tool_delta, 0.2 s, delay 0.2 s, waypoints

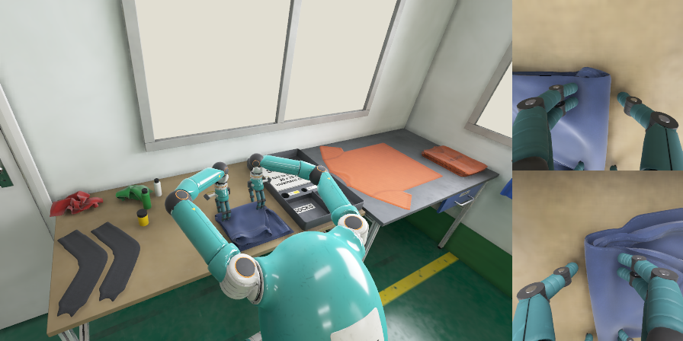R 74 903 1063, 7 99 -13, 47 -15 -87, 57, tips 0 -37 145, 12 37 146, -12 36 147. L -88 903 967, 7 99 -13, -47 15 87, 57, tips 0 37 145, 12 -37 146, -12 -37 146. Base. Camera 1727, 5 55 83, 100 -8 0

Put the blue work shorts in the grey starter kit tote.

R500500505502500500501t500500500i500501500m500500500 L500499503500500500501t500500500i500500500m500500500 B499500500
